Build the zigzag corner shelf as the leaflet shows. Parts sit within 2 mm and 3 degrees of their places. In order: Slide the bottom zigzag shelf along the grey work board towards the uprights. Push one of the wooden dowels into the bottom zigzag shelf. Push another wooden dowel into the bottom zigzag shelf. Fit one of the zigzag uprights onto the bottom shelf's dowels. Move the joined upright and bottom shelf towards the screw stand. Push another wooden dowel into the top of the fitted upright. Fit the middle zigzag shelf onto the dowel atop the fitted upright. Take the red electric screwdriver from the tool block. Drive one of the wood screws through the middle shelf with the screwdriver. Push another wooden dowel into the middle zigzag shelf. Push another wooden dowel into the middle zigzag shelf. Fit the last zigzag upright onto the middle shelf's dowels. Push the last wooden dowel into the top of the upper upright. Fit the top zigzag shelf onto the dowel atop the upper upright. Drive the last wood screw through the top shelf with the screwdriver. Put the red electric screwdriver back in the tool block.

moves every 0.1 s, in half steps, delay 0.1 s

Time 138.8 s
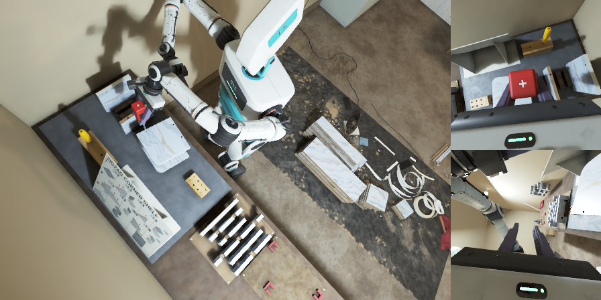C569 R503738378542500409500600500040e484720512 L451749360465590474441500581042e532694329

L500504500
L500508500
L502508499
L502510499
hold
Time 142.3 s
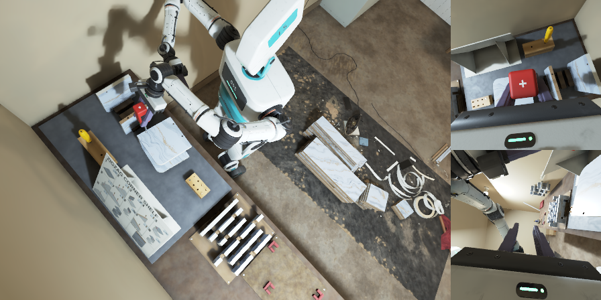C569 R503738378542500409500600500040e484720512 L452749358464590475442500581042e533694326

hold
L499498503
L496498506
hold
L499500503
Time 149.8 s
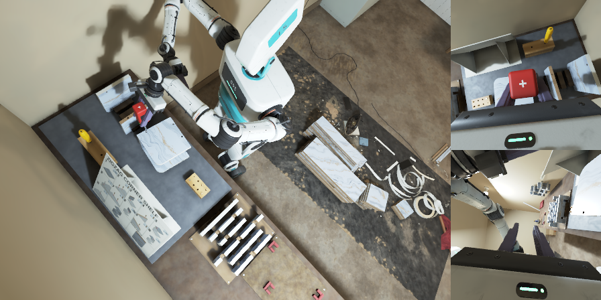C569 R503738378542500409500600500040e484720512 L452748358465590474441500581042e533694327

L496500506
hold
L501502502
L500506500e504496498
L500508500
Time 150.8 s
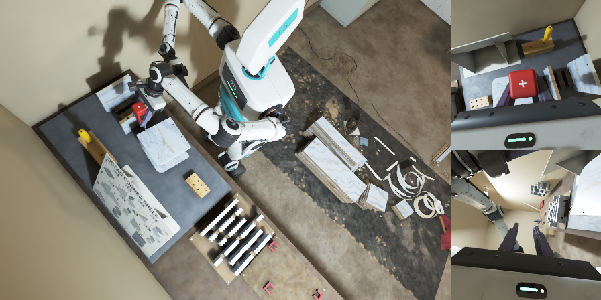C569 R503738378542500409500600500040e484720512 L451750360465590474441500581042e532694328

hold
L500508500
L500514500
L500520500
L500526500
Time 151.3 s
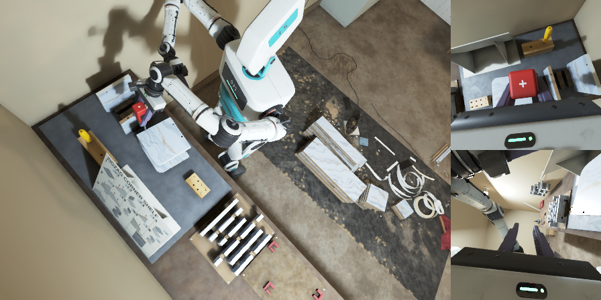C569 R504737378542500409500600500040e484720512 L451750360464590474441500581042e532694328

L499530498
L499532498
L499534498
L500536500
hold
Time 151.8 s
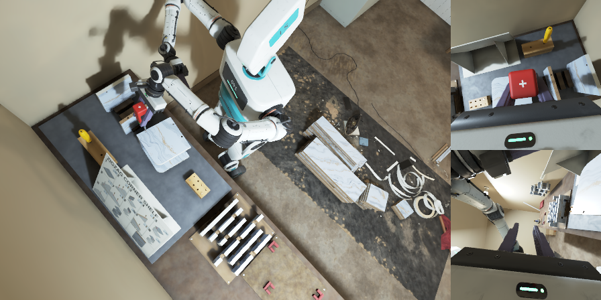C569 R504737378542500409500600500040e484720512 L451750360463589474441499581042e532694327

hold
L497536499
hold
hold
L497536499
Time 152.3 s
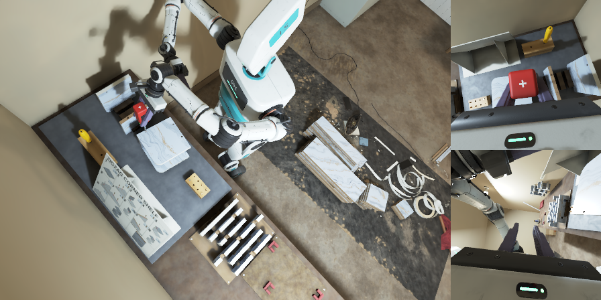C569 R504737378542500409500600500040e484720512 L452751360464589474441499580042e532695327

hold
hold
L499536498
hold
hold
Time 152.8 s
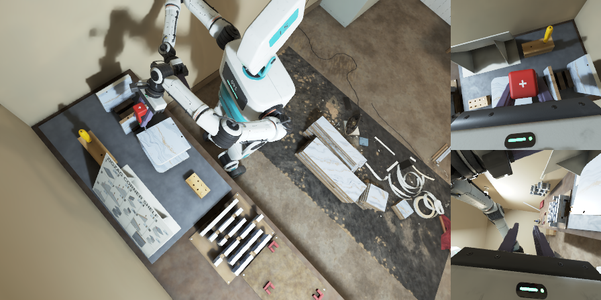C569 R504737378542500409500600500040e484720512 L452751360463589474441499580042e532695327

L497536499
hold
L497536499
hold
L497536499
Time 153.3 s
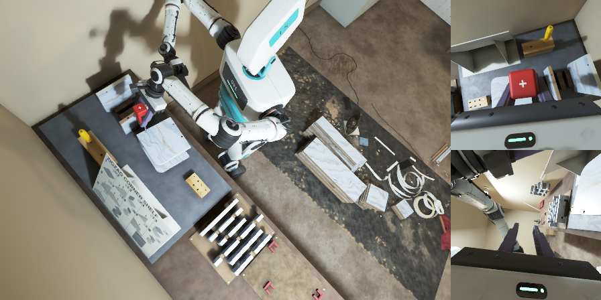C569 R504737378542500409500600500040e484720512 L452752360464589474440499580042e532695327

hold
L497536499
hold
L499536498
hold
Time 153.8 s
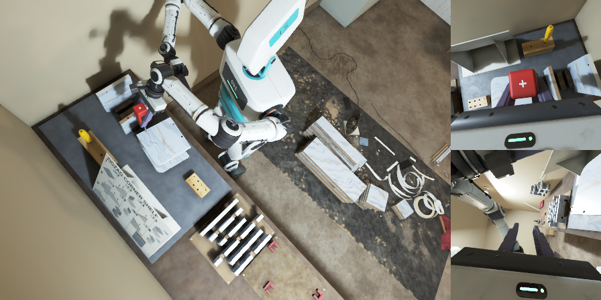C569 R504737378542500409500600500040e484720512 L452752360464590474440499580042e532695327

L497536499
L497536499
L497536499
L497536499
L497538499
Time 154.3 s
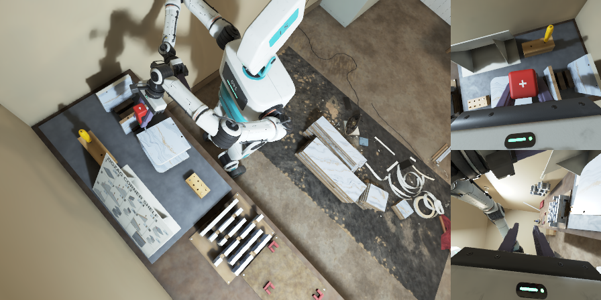C569 R504737378542500409500600500040e484720512 L452753360464589474440499580042e532695327

hold
hold
hold
L497536499
L499536498
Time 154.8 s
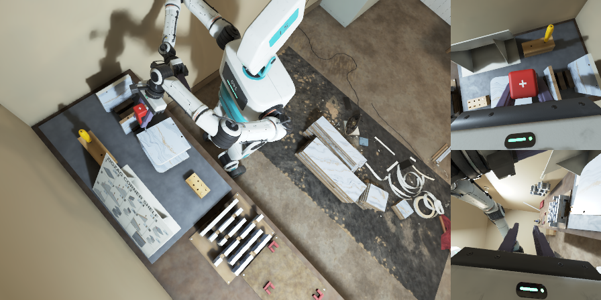C569 R504737378542500409500600500040e484720512 L451753360464590474440499580042e531696327

L499538498
hold
L497536499
L497536499
L497538499
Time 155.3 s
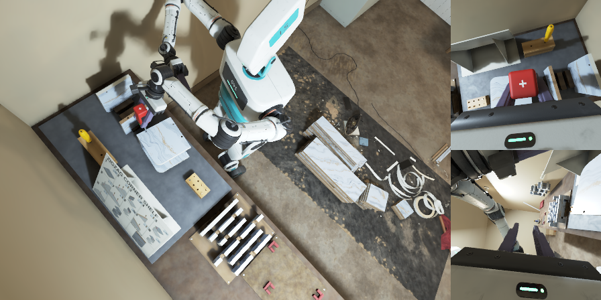C569 R504737378542500409500600500040e484720512 L452753360464589474440499580042e531696327

hold
hold
hold
L497538499
hold
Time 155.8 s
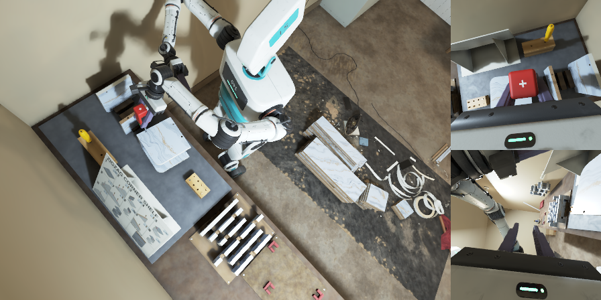C569 R504737378542500409500600500040e484720512 L452754359464590474440499580042e531696327

hold
hold
L498538501
hold
hold
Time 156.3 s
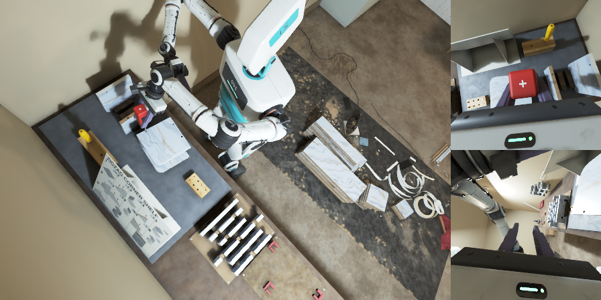C569 R504737378542500409500600500040e484720512 L452754360464589474440499580042e531696327

L497538499
hold
hold
hold
hold
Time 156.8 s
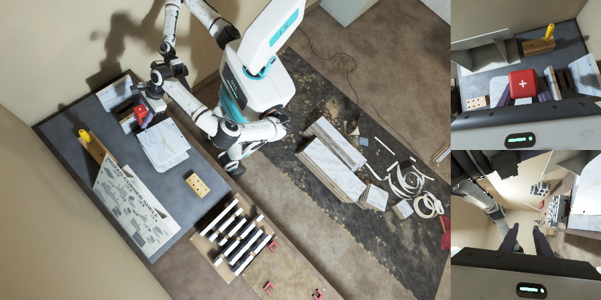C569 R504737378542500409500600500040e484720512 L452755360464589474440499580042e531696327

L497538499
hold
hold
hold
hold
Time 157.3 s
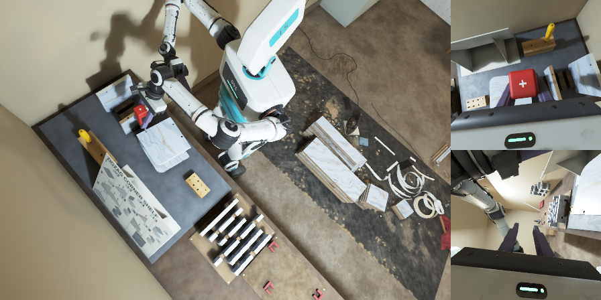C569 R504737378542500409500600500040e484720512 L452755360464590474440499580042e531696327

hold
hold
L497536499
hold
L497538499
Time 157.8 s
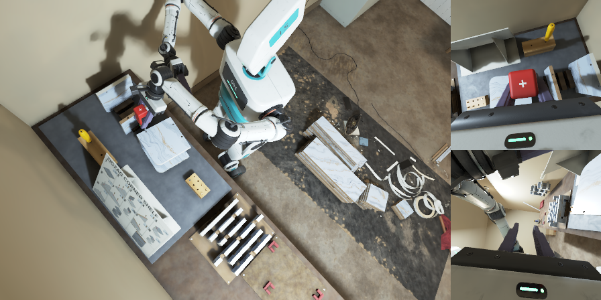C569 R504737378542500409500600500040e484720512 L451755360464590474440499580042e531696327

hold
hold
hold
L498538501
hold
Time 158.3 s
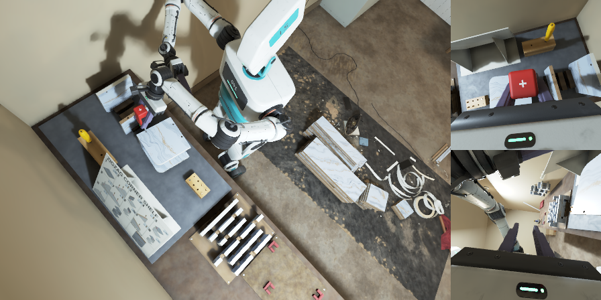C569 R504737378542500409500600500040e484720512 L451755359464590474440499580042e531697327

hold
hold
L497538499
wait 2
R486522489513502503497 L497506499
R479544479526504507500 L504478496
R474558475539504512500e486452467 L531460473
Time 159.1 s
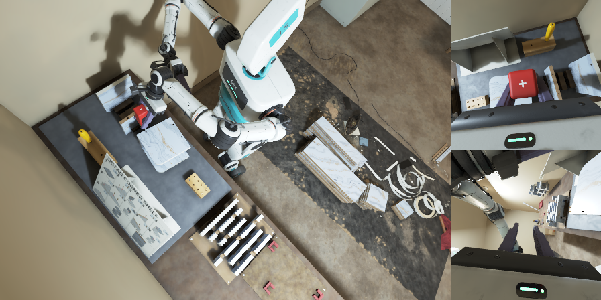C569 R503739378542504409499600504040e484718511 L451755360464590474440500580042e531697327

R473568473547506514500e485426447 L565454447
R469576469551508517489e486404427 L587472432
R464578469551508517485e494392407 L596492423
R464574473550508515500e506392394 L599500420
R468564480546508515497e516402389 L600500419
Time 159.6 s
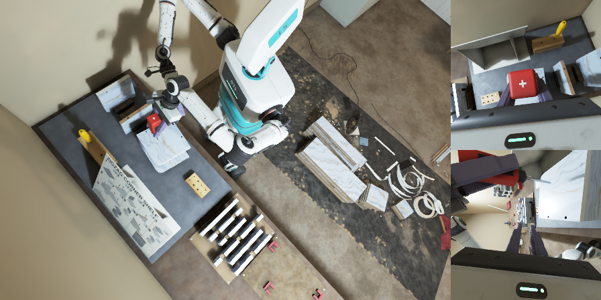C569 R495758370534546418488589545022e480698494 L468748346464590475442500581042e545691309

R475550486536508514500 L603498420
R483536488525506510500 L601498421
R491520496513502505500 L599498422
R497506499 L601500421
L601500421e623540455
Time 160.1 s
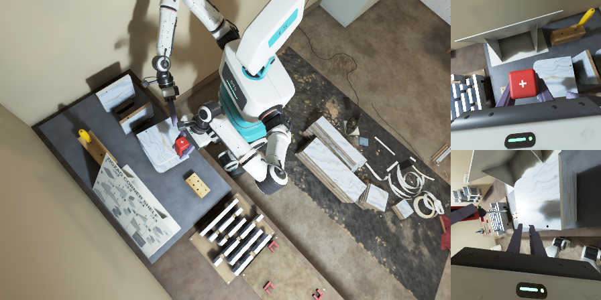C569 R488770366525571434484570569019e484681473 L496748324464590475442499581042e573696288

L601498421e622548466
L596498423e618556477
L588500430e607558487
L569500446
L548498461
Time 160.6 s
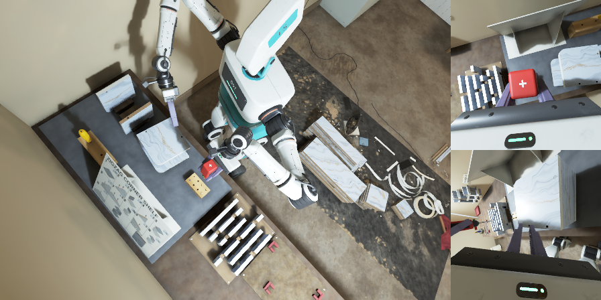C569 R488770366525571434484570569019e484681472 L522749303464590475442499581042e605710279

L525498479
hold
hold
hold
hold
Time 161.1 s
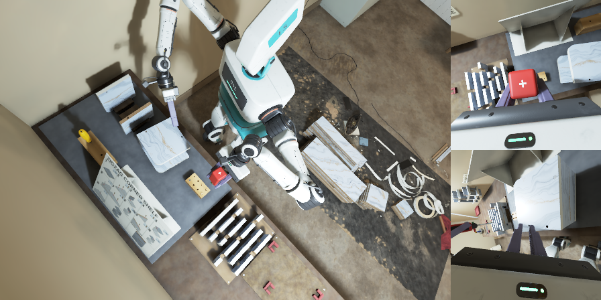C569 R488770366525571434484570569019e484681472 L528749298465590474441500581042e612715279

B500500507
B500500519
B500500533
R502500499 L504498498 B500500545
R502500499 B500500555
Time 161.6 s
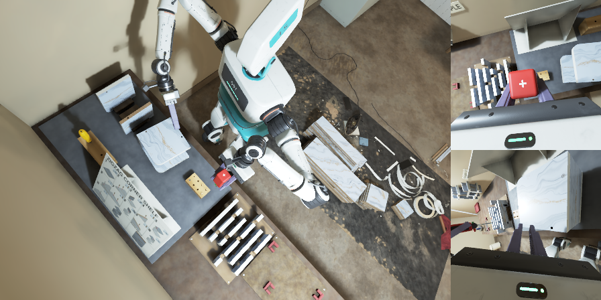C569 R491770361528571435480570568019e481681467 L534749295466590472437500578042e619715281

R502500499 B500500563
R502500499 B500500569
B500500573
B500500574
R500500500 B500500572
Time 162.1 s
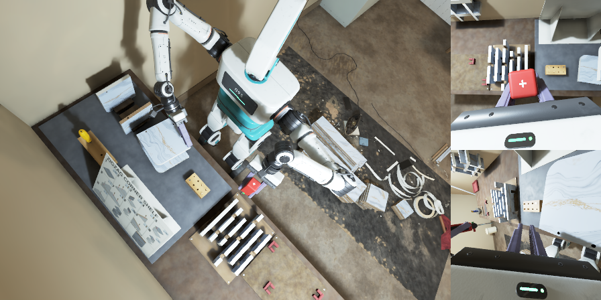C569 R507770341543571444464570561019e471681441 L565749287474590465420500560042e651716295

B500500568
B500500562
B500500553
B500500542
B500500529
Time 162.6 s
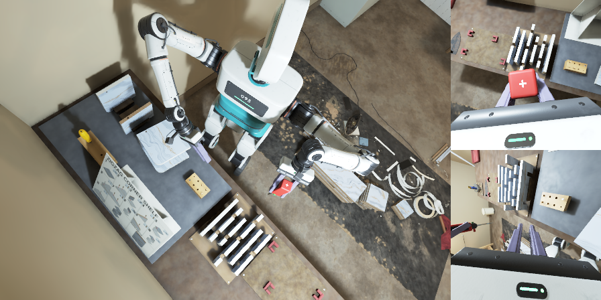C569 R527770325556571457450570550019e467681413 L596749287483590460408500539042e678716316

R498500501 B500500516
R496500502 L496498500
hold
hold
hold
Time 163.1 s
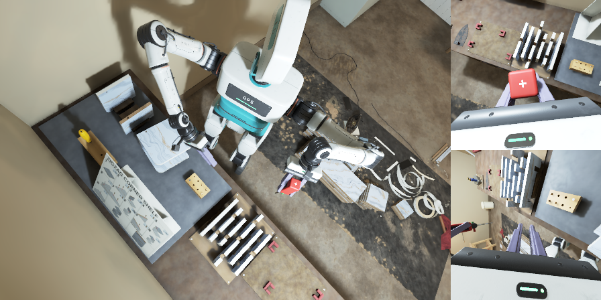C569 R532770322558571460447570547019e467681407 L603749288486590459406500533042e683715321

hold
R495520489508502512500
R491542478519504524500
R488558466529506535500e601466416
R483568461533508544500e611486405
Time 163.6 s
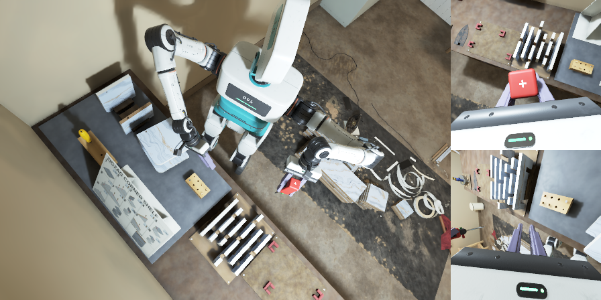C569 R530776319548581466440559555019e475677401 L603749289486590459406500533042e683715321

R480572461535510547500e611510400
R480572461534510546500e605534401
R482576464533510544500e591558404
R484578468529508539500e569578414
R491568478517504525500e538570441
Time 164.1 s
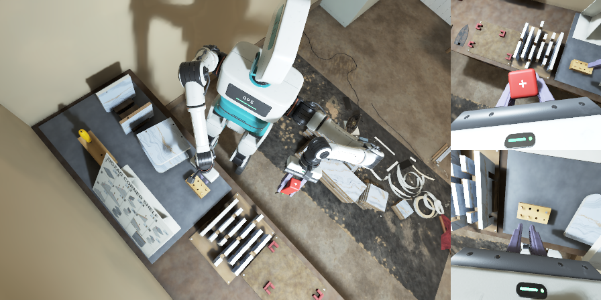C569 R525796309508600495431509571019e502683374 L603749288486590459406500533042e683715321

R496554491507502510500e513548467
R497528499e501520488
R500508500498500501500e499504498
hold
hold
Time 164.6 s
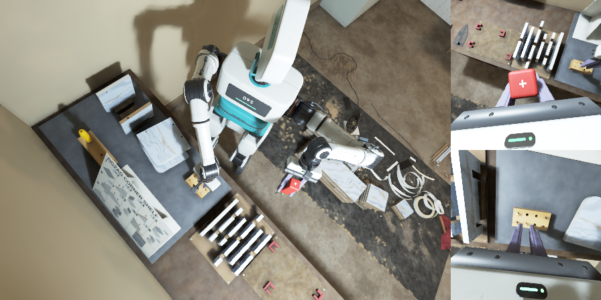C569 R524806307500600500431500573019e507694365 L603749288486590459406500533042e683715321

hold
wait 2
R499516503e491512496
R499532503e484524490
R499538503e481530489
R500532500e480528492
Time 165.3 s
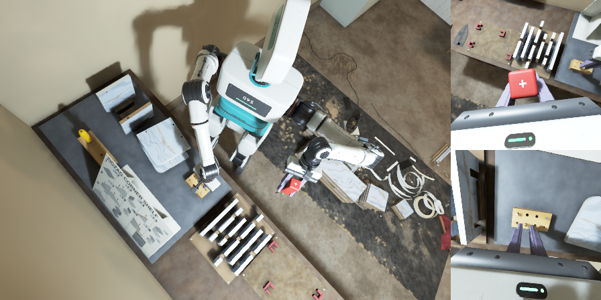C569 R524809307500600500431500573019e505696364 L603749288486590459406500533042e683715321

R500526500e485524492
R500522500e490518494
R500514500
R500504500
hold
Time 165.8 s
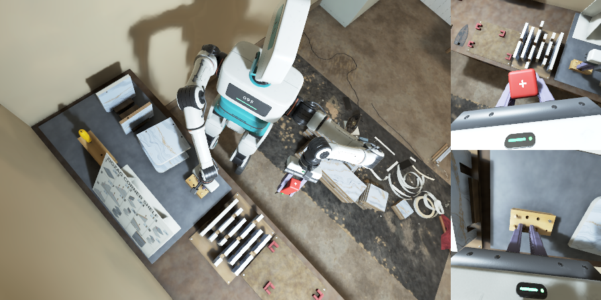C569 R524816307500600500431500573019e502702362 L603749288486590459406500533042e683715321

R500498500500500500481
hold
hold
hold
hold
hold
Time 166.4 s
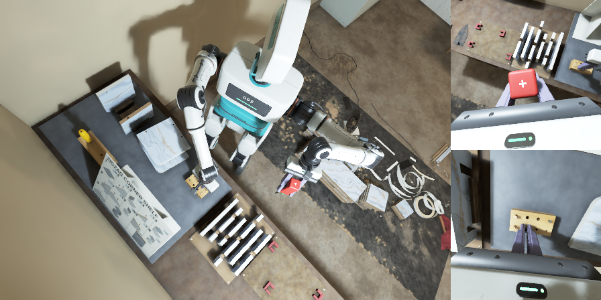C569 R524816307500600500431500573006e502702362 L603749288486590459406500533042e683715321

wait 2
R501472502e485490510 L518490491
R498440505e465480520 L537482480
R487416520500492500500e444468535 L555472471
R478406538502484499500e427466547 L564468466
R470400553502476499500e425460560 L564468466
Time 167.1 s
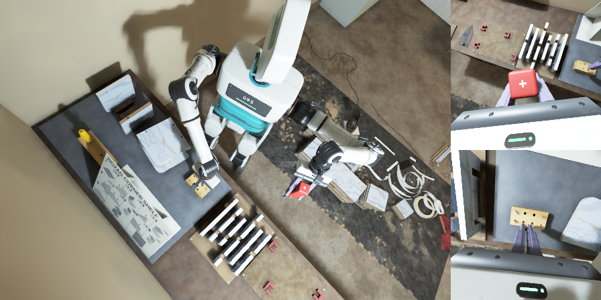C569 R523802310500600499428500570006e495698366 L612744283485590459406500534042e686718324

R466400562502472499500e438452569 L560472468
R464402567503470501500 L548478476
R464404571503470501500 L532482484
R460412578502470499500 L516488492
R453428586502468499500
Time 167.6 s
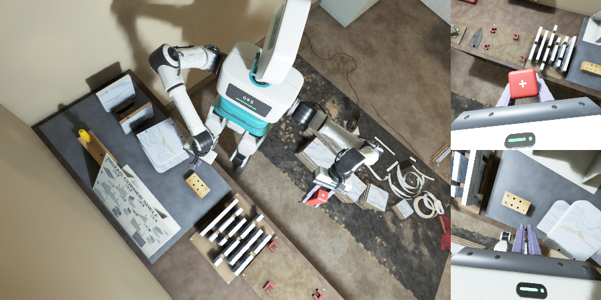C569 R513775327500600499412500548006e478685386 L625739276485590459406500533042e690723328

R448452597503468501500
R444474604504468500500
R445494601504472500500
R450510592504476500500e455522589
R468528561503484501500
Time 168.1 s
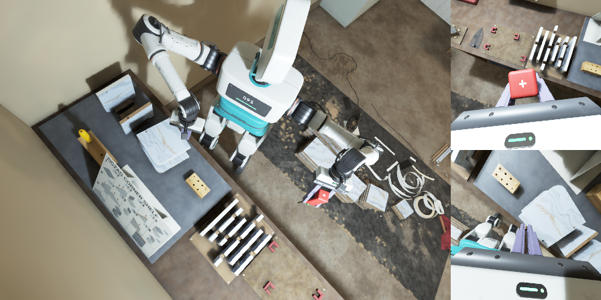C569 R499766353500600499402500522006e462683414 L625739276485590459406500533042e690723328

R486538529502492499500
R496528511
R499510503
hold
L500498500
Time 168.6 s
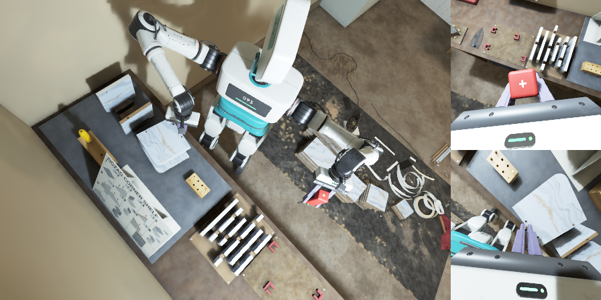C569 R496771359500600500401500516006e458687422 L625739276486590459406500533042e690723328

hold
hold
hold
R499518498
R500534496501502502500e493516481
R500536496e488524481
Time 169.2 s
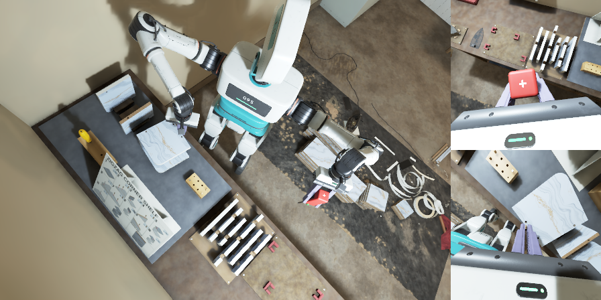C569 R496774359500600500401500517006e457688421 L625739276486590459406500533042e690723328

R500530496e488522486
R499522498e492512493
R500518500e496506497
R501516502e499504498
R500514500
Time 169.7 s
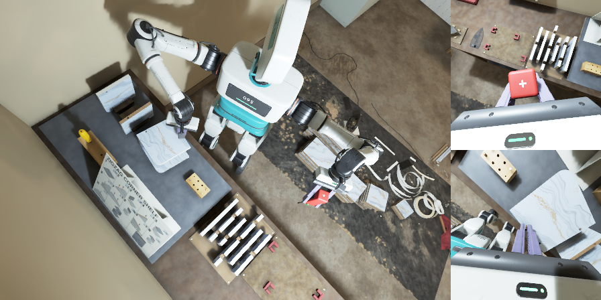C569 R496781358500600500402500517006e455692417 L625739276486590459406500533042e690723328

hold
hold
hold
R498510501
R498514501
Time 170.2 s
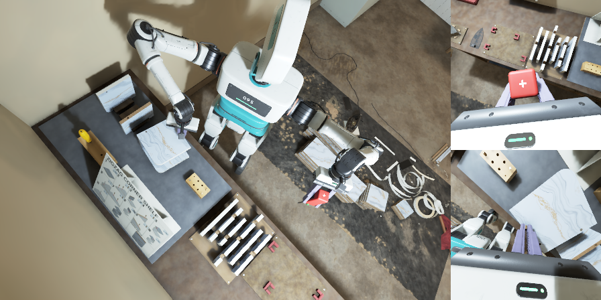C569 R496782358500600500402500517006e455692417 L625739276486590459406500533042e690723328

R498514501
R497512499500500500512
hold
hold
hold
hold
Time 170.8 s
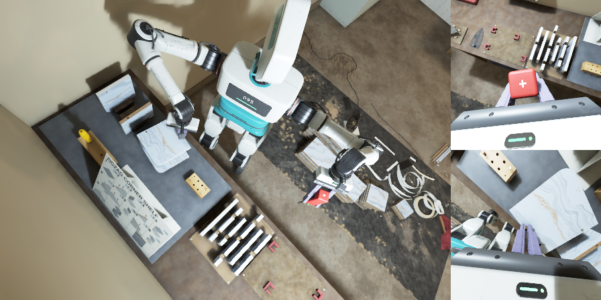C569 R496783358499600500402499517010e455693417 L625739276486590459406500533042e690723328

hold
R501496502
R501484502
R500470500
R500468500
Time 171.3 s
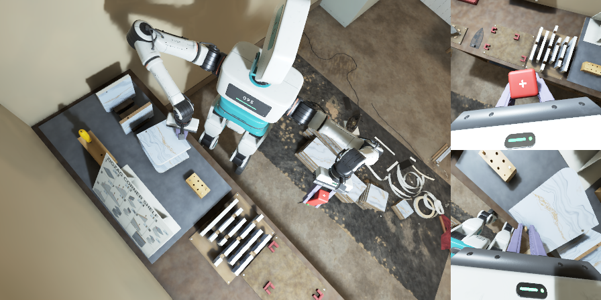C569 R496783358499600500401499517018e455693417 L625739276486590459406500533042e690723328

R501474502
R501486502
hold
hold
R500500500500500500482
hold
